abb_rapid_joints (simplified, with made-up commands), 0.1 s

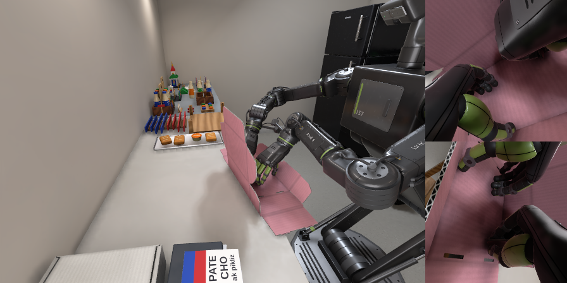R joints 66 41 -76 102 64 -48 -26, 530 -83 860, 43 -7 -90, 19 98 1, 0, tips 14 42 124, 20 54 125, 4 53 124, -12 53 120, -28 54 108. L joints 68 17 -82 108 33 -104 97, 459 14 857, 1 -1 -100, -96 -28 0, 67, tips 19 -8 124, 21 -92 125, 4 -89 125, -12 -92 122, -27 -93 108. Torso joints 375. Base. Camera 687 616 1312, -6 -90 -44, -99 9 -5
T_ROB_R: MoveAbsJ [66.0,41.2,-75.5,102.3,63.5,-48.0,-25.8], v10, fine, tool0;
T_ROB_R: g_MoveTo 0.0;
T_ROB_R: Set_thumb [13.7,41.7,123.9];
T_ROB_R: Set_index [20.4,53.7,124.9];
T_ROB_R: Set_middle [3.8,52.9,124.5];
T_ROB_R: Set_ring [-11.6,52.6,120.3];
T_ROB_R: Set_little [-27.9,54.4,108.2];
T_ROB_L: MoveAbsJ [68.0,16.5,-82.2,107.8,32.9,-104.4,97.5], v10, fine, tool0;
T_ROB_L: g_MoveTo 67.3;
T_ROB_L: Set_thumb [19.0,-7.9,124.5];
T_ROB_L: Set_index [20.6,-91.7,124.9];
T_ROB_L: Set_middle [4.5,-88.8,124.8];
T_ROB_L: Set_ring [-12.4,-92.0,121.7];
T_ROB_L: Set_little [-27.5,-92.8,107.9];
Set_torso [375.4];
Set_base [0.0,0.0,0.0];

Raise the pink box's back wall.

T_ROB_R: MoveAbsJ [65.3,40.8,-76.3,100.6,64.1,-47.5,-27.3], v100, fine, tool0;
T_ROB_R: Set_thumb [19.8,77.7,103.5];
T_ROB_R: Set_index [19.1,34.1,115.4];
T_ROB_R: Set_middle [4.6,44.4,120.1];
T_ROB_R: Set_ring [-11.6,50.5,119.3];
T_ROB_R: Set_little [-27.8,54.3,108.1];
T_ROB_L: MoveAbsJ [67.2,16.1,-82.8,107.4,32.6,-104.2,98.1], v80, fine, tool0;
T_ROB_L: g_MoveTo 81.1;
T_ROB_L: Set_thumb [24.7,4.5,123.5];
T_ROB_L: Set_index [20.4,-90.8,124.7];
T_ROB_L: Set_middle [3.4,-91.4,125.7];
T_ROB_L: Set_ring [-12.4,-92.1,121.7];
T_ROB_L: Set_little [-27.4,-93.1,108.1];
Set_base [-0.1,0.0,0.0];
